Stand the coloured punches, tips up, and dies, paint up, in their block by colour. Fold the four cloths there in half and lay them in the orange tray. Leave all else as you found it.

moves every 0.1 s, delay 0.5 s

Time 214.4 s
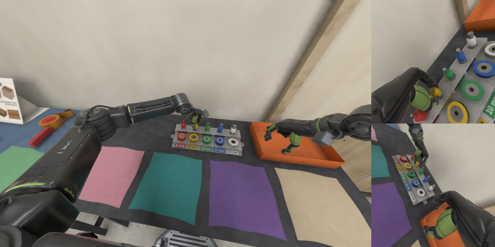C544 R586599317500600500459500591052t515513625i524580626m506581626r490540566l479539559e633553229 L511623370502600498448500415017t515471624i524439626m506439625r490457556l478458551e430571314 E509543

Lt500508500m500489500r500501504l500501503
Lt500504500i500493499m500493500r500502507l501502506
Lr500501504l501501503
Lt500499500r500499503l500500502
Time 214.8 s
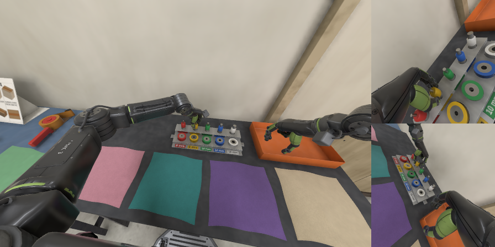C544 R586599317500600500459500591052t515513625i524580626m506581626r490540566l479539559e633553229 L512623370502600498448500415024t515474624i524436626m506436625r490457556l478458551e430571314 E509543

Lr500500502l500500502
Lr500500502
hold
Lr500500501l500500502
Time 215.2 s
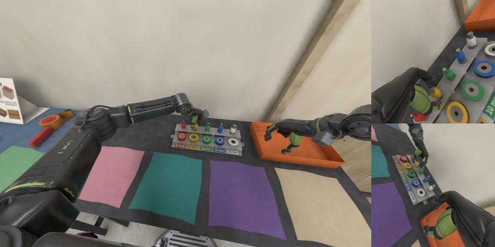C544 R586599317500600500459500591052t515513625i524580626m506581626r490540566l479539559e633553229 L512623370502600498448500415042t515482625i524425625m506425625r490459561l478460555e430571314 E509543

Lr500501501
Rt500496500i500504500m500504500 L498497499t500506500i500494500m500494500l501500501
L498489499t500510500i500490500m500490500r500501501
L499478499
L498467498
L495461496
L486469489500498501500
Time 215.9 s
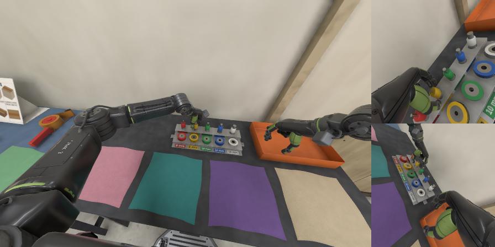C544 R586599317500600500459500591052t515513625i524580626m506581626r490540566l479539559e633553229 L511623370502600498448500415041t515481625i524425625m506425625r490459565l478461559e430571314 E509543

R497499499 L477481481500496501500
R485500498500502500500 L470490475501495501500e469493491
R472501497500505500500 L466494472501495501500e465494488
R458503496500508500500 L465498471501495501500e465496486
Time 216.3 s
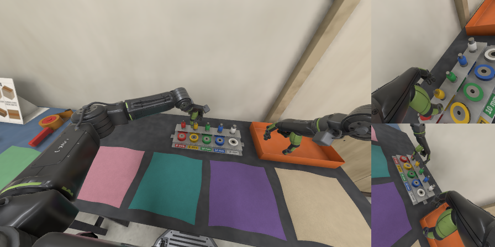C544 R586599317500600500459500591059t515510625i524584626m506584626r490540566l479539559e633553229 L511613370503600498448500415060t515490625i524416625m506416625r490460566l479461559e429565315 E509543

R448505495500509500500 L465501470500495501500
R443505495500510500500 L468503468500496501500
R443506496500511501500e483490551 L469507467499496501500
R445510499500510501500e476491556 L470509466499496501500
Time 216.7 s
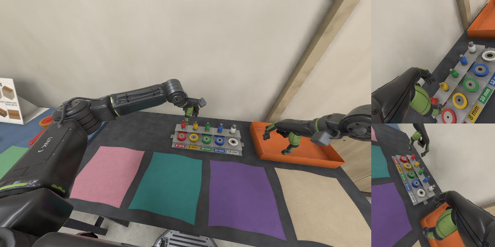C544 R582599317500600500461500592059t515510625i524584626m506584626r490540566l479539559e633553232 L501606361501600500453500412060t515491625i524416625m506416625r490460566l479461559e416562311 E509543

R446514501500509500500 L470509466500497500500
R447518503500509500500 L471509466500497500500
R449518505500509501500 L472507468499497500500
R459515505500508501500 L478506474499497500500
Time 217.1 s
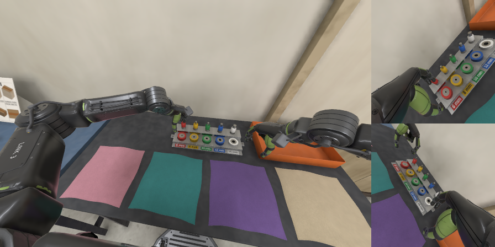C544 R561601316500600500474500597059t515510625i524584626m506584626r490540566l479539559e628550250 L488606348500600501459501409060t515491625i524416625m506416625r490460566l479461559e402562304 E509543

R473510503500505500500 L485504481
R487505501501503500500 L493502490
L499500496
hold
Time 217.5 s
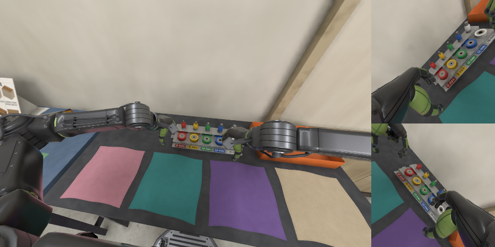C544 R538608317500600500488500599060t515510625i524584626m506584626r490540566l479539559e613551275 L475611334500600501464501407060t515491625i524416625m506416625r490460566l479461559e390564293 E509543

hold
hold
hold
L501498499
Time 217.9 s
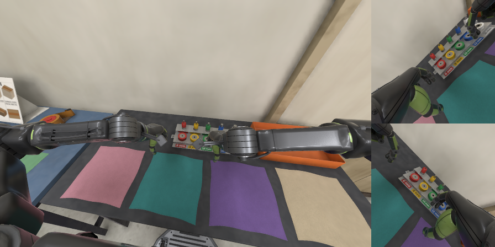C544 R528612318500600500495500600060t515510625i524584626m506584626r490540566l479539559e605552283 L470613327501600500466500406060t515491625i524416625m506416625r490460566l479461559e387564289 E509543

L502499499
L502499499
hold
hold
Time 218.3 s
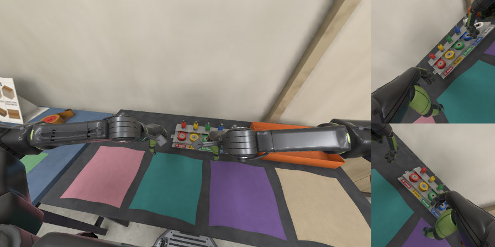C544 R528612318500600500495500600060t515510625i524584626m506584626r490540566l479539559e605552282 L470613327500600500466500406060t515491625i524416625m506416625r490460566l479461559e386564289 E509543

B499502500
B497509500
B494518500
B492528500
